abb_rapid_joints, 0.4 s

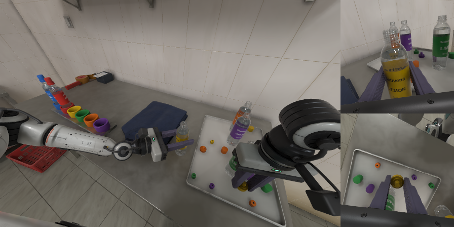R joints 109 47 -104 132 -80 82 -99, 325 -162 121, 1 -1 -100, -3 100 -1, 31. L joints 76 54 -116 120 -67 -25 -44, 475 23 109, 57 -81 -17, -82 -57 0, 51. Torso joints 346. Base. Head 14 40. Camera 152 20 504, 74 18 -64, 24 -97 0
T_ROB_R: MoveAbsJ [109.3,46.5,-104.0,131.6,-80.3,81.9,-98.9], vmax, fine, tool0;
T_ROB_R: g_MoveTo 30.7;
T_ROB_L: MoveAbsJ [76.2,53.8,-115.5,119.5,-67.0,-24.8,-44.4], vmax, fine, tool0;
T_ROB_L: g_MoveTo 51.1;
Set_torso [345.9];
Set_base [0.0,0.0,0.0];
Set_head [13.7,40.1];

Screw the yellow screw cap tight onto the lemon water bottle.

T_ROB_R: MoveAbsJ [112.6,28.1,-96.3,115.2,-69.9,85.7,-105.8], vmax, fine, tool0;
T_ROB_R: g_MoveTo 20.9;
T_ROB_L: MoveAbsJ [76.1,53.8,-115.5,119.4,-67.2,-24.8,-44.2], vmax, fine, tool0;
T_ROB_L: g_MoveTo 48.5;
Set_torso [346.9];
Set_base [-0.1,0.0,0.0];
Set_head [13.9,40.1];
